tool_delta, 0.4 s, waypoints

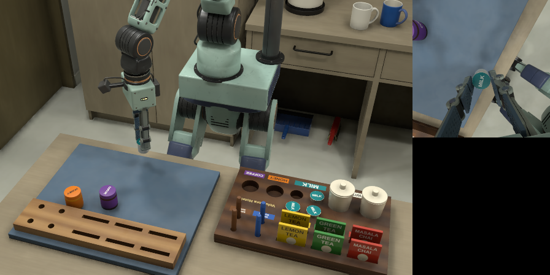R -167 859 1105, -1 100 0, -38 0 92, 34. Base. Camera 965, 0 61 79, 100 0 0

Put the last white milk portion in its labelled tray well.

R391403496500499500496
